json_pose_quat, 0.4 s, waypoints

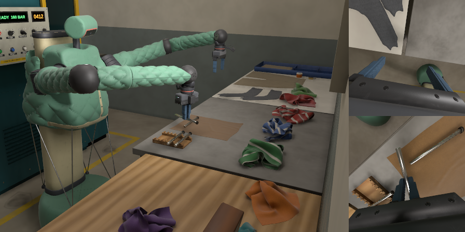R 762 10 872, 0 0 -100, 33 94 0, 11. L 652 646 996, 0 0 -100, 0 -100 0, 110. Base. Camera 1478 -1346 1393, -47 82 -32, 86 51 2
{"right": {"position": [0.762, 0.010, 0.872], "rotation": [0.001, -0.170, -0.986, 0.001], "gripper": 0.011}, "left": {"position": [0.652, 0.646, 0.996], "rotation": [0.000, 1.000, 0.000, -0.001], "gripper": 0.110}, "base": [0.000, 0.000, 0.000]}

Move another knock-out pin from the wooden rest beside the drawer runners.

{"right": {"position": [0.762, 0.051, 0.864], "rotation": [0.000, -0.407, -0.913, 0.003], "gripper": 0.007}, "left": {"rotation": [0.000, 1.000, 0.000, 0.000]}}
